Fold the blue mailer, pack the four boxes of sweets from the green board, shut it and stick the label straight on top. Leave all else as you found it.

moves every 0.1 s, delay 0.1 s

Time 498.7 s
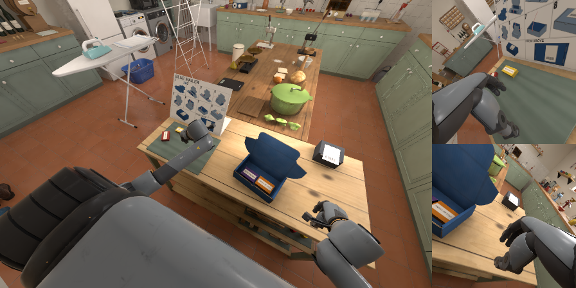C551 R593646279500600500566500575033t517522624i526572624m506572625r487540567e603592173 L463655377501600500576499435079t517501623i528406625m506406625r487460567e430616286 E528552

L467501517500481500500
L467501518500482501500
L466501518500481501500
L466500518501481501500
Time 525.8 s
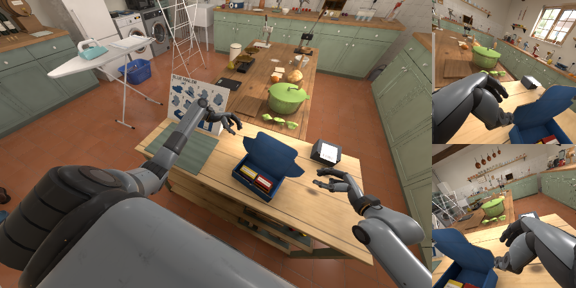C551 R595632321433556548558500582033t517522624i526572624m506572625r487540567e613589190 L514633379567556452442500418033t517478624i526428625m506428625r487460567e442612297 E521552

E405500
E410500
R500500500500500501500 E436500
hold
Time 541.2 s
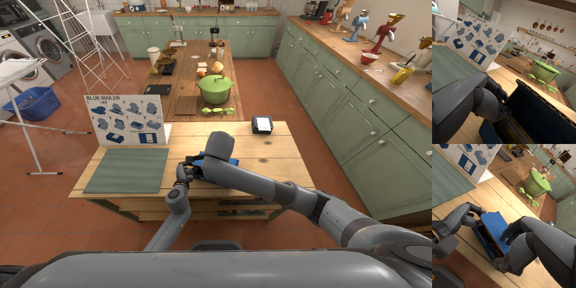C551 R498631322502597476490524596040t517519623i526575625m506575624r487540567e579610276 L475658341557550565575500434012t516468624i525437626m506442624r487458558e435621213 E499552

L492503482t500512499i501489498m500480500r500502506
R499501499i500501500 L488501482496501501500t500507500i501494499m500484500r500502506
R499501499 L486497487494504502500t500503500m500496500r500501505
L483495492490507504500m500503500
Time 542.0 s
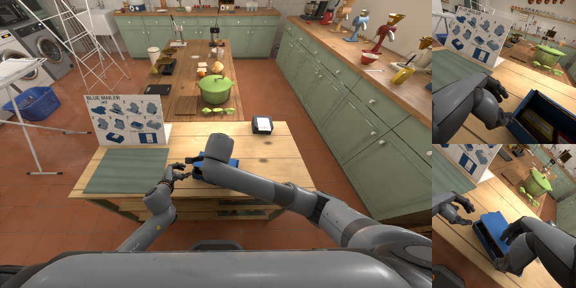C551 R498632321502597476490524596040t517519623i526575625m506575624r487540567e579610276 L464656332559570540564490424032t517477624i526429625m506429624r487460566e407610217 E499552

R501501499 L493494507495514506500e462477531
R500502499i500499499 L498493513500516506500
R499503499500501500500i500498500 L502493517502517505500
R499506496501502500500 L504493518503517504500
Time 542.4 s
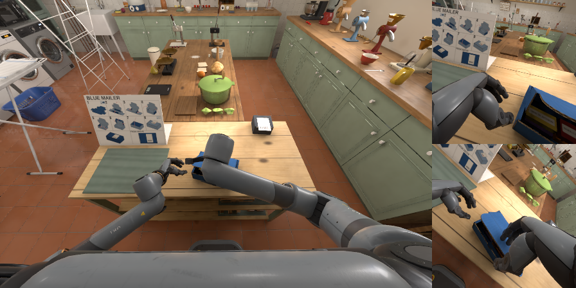C551 R498633321502597476491524597040t517519623i526575624m506575624r487540567e579610275 L463654337561576523542493410032t517477624i526429625m506429624r487460566e393602230 E499552

R499510494501502500500 L505493518504518504500
R498512493501503500500e503501496 L506493518504518504500
R498513493501503500500e502501496 L506493518504517504500
R498512494501503500500 L506494517504517505500
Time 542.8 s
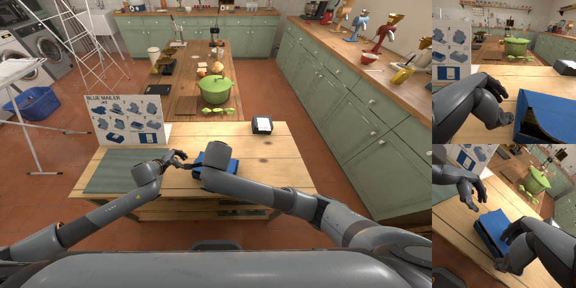C551 R497637318501598478494522597040t517519623i526574624m506575624r487540567e580611273 L465652344561579513520500402032t517477624i526429625m506429624r487460566e387594244 E499552

R498513494501503500500 L506494517504518505500
R498513494501503500500 L507494517504518504500
R498513493501503500500 L507494517504518504500
R498512493501503500500i500501501 L508495516504517504500
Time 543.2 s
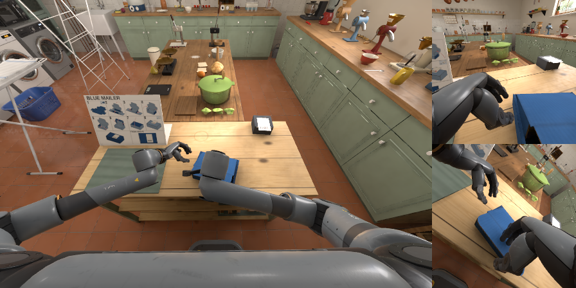C551 R496643316500598480499520598039t517519623i526574624m506575624r487540567e580613271 L468650350557582502493507400032t517477624i526429625m506429624r487460566e385584260 E499552

R498513493501503500500 L508495516504517505500
R498513494501503500500 L509496515504518505500
R498513495502503500500 L510496515504518504500
R499513496502503500500 L511496514504517504500
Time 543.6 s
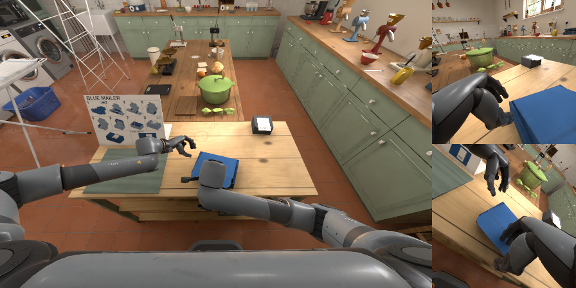C551 R495649313499598482504518598040t517519623i526575625m506575624r487540567e580615268 L473648357550586491463512408032t517477624i526429625m506429624r487460566e388569277 E499552

R499514497501503500500 L512496514504517505500
R499514498501503500500 L512497513504517505500
R500514498501503500500i500500499 L512498512504518505500
R500514498501503500500 L513499511504518505500e534478531
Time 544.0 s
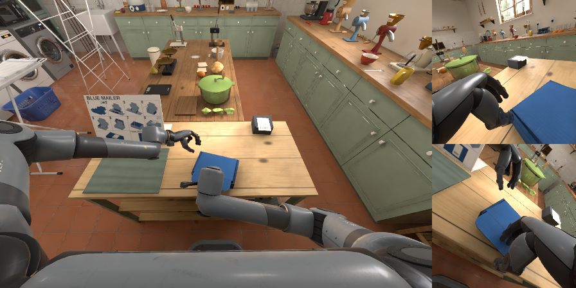C551 R495655312498599484509516598040t517519623i526574625m506575624r487540567e579616265 L477648362540590485440514421032t517477624i526429625m506429624r487460566e400553295 E499552

R499514498502503499500 L514499510504518505500
R499514497502503499500 L515501508503517505500
R499512497501503500500 L517501508503517505500
R499508498 L518501508504518505500
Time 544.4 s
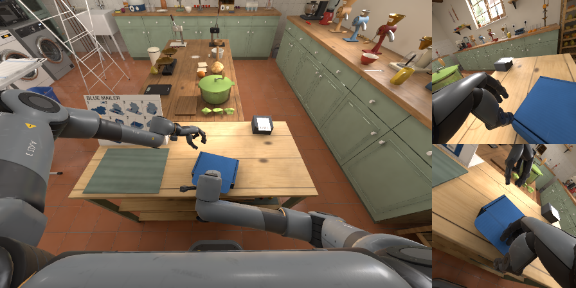C551 R495659312498599486513514598040t517519623i526574624m506575624r487540567e578617263 L483648366531593481423513438032t517477624i526429625m506429624r487460566e415549305 E499552

R500504499500501500500i500501501e501499502 L519502507504518505500
L520503506504517505500e527510511
L521504505504517505500e523515507
L521505503504517504500e523518506
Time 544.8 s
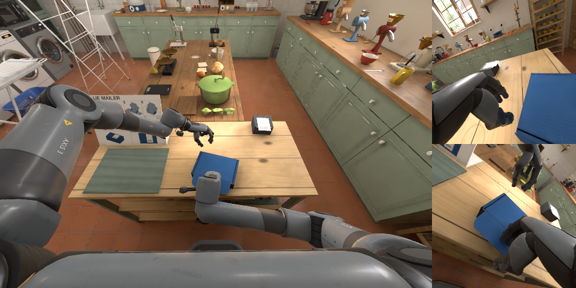C551 R494660311498599487514513598039t517519623i526573624m506575624r487540567e578617264 L491649368518596480408510461032t517477624i526429625m506429624r487460566e427552310 E499552

Ri500503500 L524505503504518504500e527521505
L525506502504518505500e528523503
Ri500503501 L526507501504517505500e529525501
Ri500503501 L526508500504517504500e532527498
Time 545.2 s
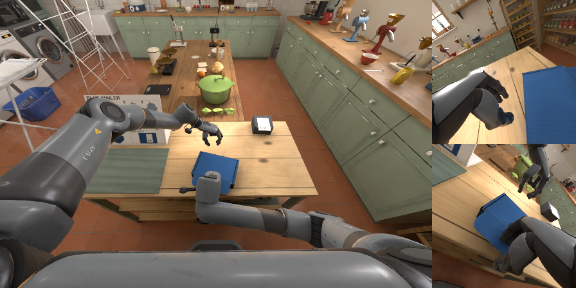C551 R494660311498599487514513598039t517519623i526574624m506575624r487540567e578617264 L501652369507598483401505488032t517477624i526429625m506429624r487460566e439562311 E499552

L525510498503516504500e536530494
Ri500504501 L518518496502512503500e533533489
L510526493502507502500e525534488
L503528490e510523491
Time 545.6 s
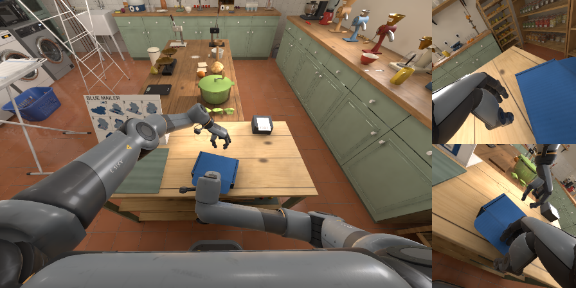C551 R494659312498599487513513598040t517519623i526575625m506575624r487540567e578617264 L509661367499599486400500507032t517477624i526429625m506429624r487460566e452576308 E499552

R500503500 L498524489e498511497
R500507501502500499500 L498514493e495503500
R500509501505500499500
R501511501506500499500
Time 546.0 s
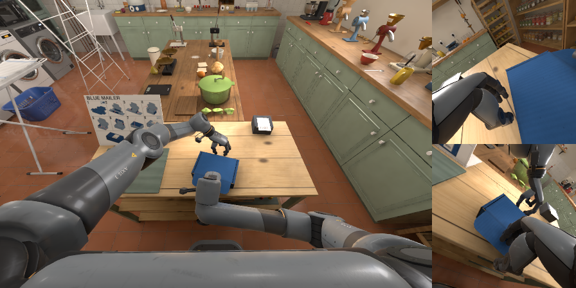C551 R494661312499600491514509599038t517519623i526572625m506575624r487540567e578617264 L508666364499599487400500507032t517477624i526429625m506429624r487460566e452579307 E499552

R501512501506500499500i501506500
R501512502505499499500
R501512502505500499500i501506500
R501512502506500499500m500501501
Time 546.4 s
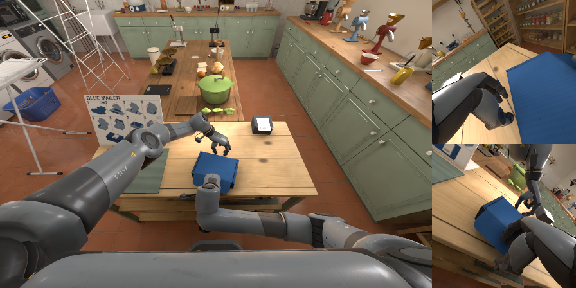C551 R494664313500600502514498599038t517519623i526574624m506573623r487540567e579617263 L508666365499599487400500506032t517477624i526429625m506429624r487460566e451578307 E499552

R502513502505500499500i501506501m500502502
R502512502
R502509502m500503502
R501501502491499501500i501506501
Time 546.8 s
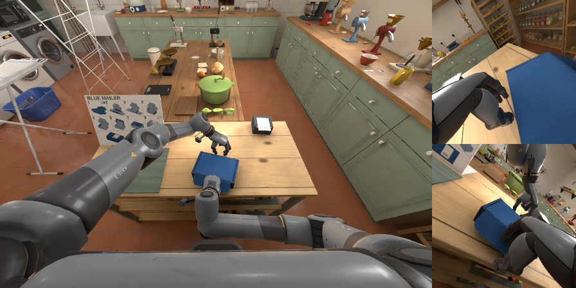C551 R494665313501600508514492599039t517519623i526575625m506574625r487540567e579617263 L508666365499599487400500506032t517477624i526429625m506429624r487460566e452578307 E499552

R501493501485498502500m500503501
R501486501484498502500m500503501
R501479501485498502500e499497508
R501471503489496501500i500503500m500500499e501495511
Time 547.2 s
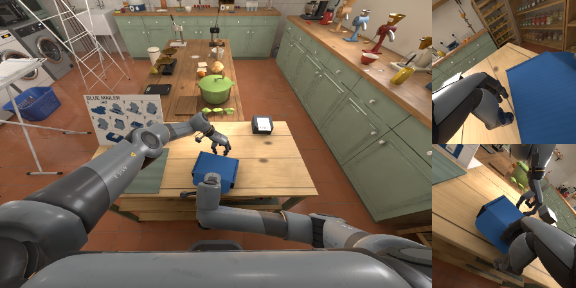C551 R495659311499599488511512599043t517519623i526579625m506576626r487540567e579616264 L508666364499599486400500506032t517477624i526429625m506429624r487460566e451578306 E499552

R502465506494494501500i500498499m500499499e502493513
R503463508496493500500i500496499m500499499
R504463511496493500500i500496500m500499500
R505464514496493500500
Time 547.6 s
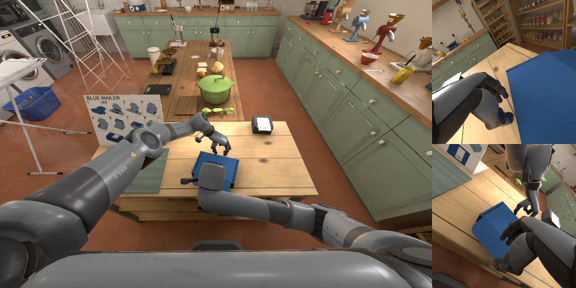C551 R496644314500598481501519598040t517519623i526576625m506575625r487540567e580614269 L508666364499599487400500506032t517477624i526429625m506429624r487460566e451578306 E499552

R505465516497494500500
R503478510499496500500
hold
hold
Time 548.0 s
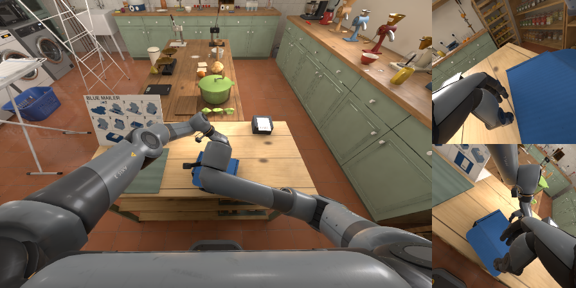C551 R497634319501598478495522598040t517519623i526575625m506575625r487540567e579612274 L508666364499599486400500506032t517477624i526429625m506429624r487460566e452578306 E499552

R500500500
R499502498501500500500 L500500499500501500500
R496510484507497500500 L500500497500502500500
R493519467514493501500 L501500494500502500500
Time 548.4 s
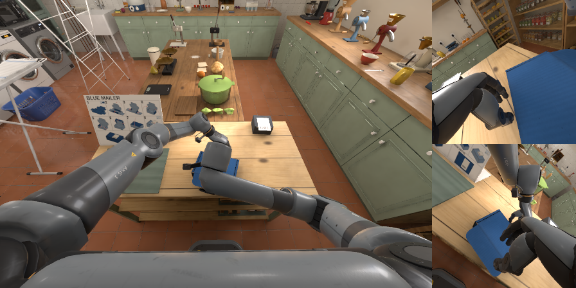C551 R496637314501599486492515599040t517519623i526575625m506575625r487540567e581612272 L508666363499599486400500508032t517477624i526429625m506429624r487460566e451578306 E499552

R492523458517491502500e522502479 L501499495
R492525458517492503500e520500480
R494529469518494503500e515500482
R496534482518497503500e511501484
